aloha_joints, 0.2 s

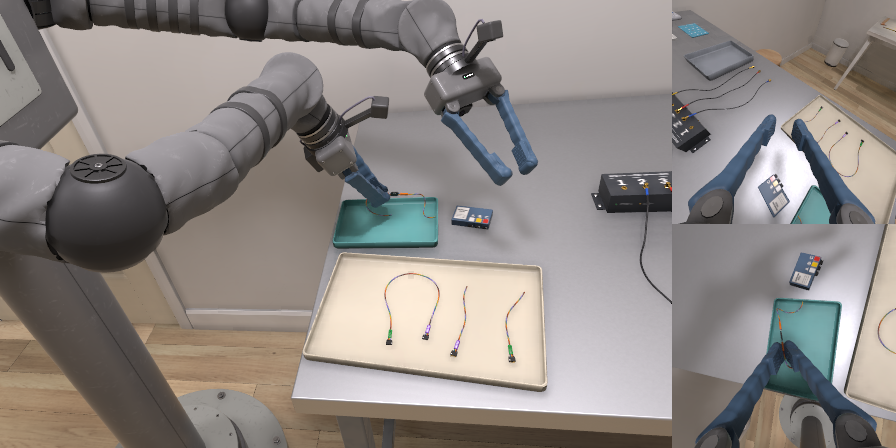R joints 75 8 -93 85 -149 80 50, 584 113 51, 39 22 -89, 24 -96 -13, 1. L joints 70 21 -69 54 -91 51 -58, 782 28 144, 42 -70 -57, -86 -52 0, 26. Camera 663 -581 548, -18 77 -61, 98 10 -15
[1.218, 0.362, -1.211, 0.943, -1.589, 0.884, -1.012, 0.21, 1.302, 0.135, -1.622, 1.490, -2.606, 1.392, 0.864, 0.01]

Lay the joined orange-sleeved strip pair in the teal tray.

[1.217, 0.363, -1.211, 0.945, -1.589, 0.884, -1.013, 0.21, 1.280, 0.143, -1.677, 1.470, -2.673, 1.273, 0.953, 0.00]
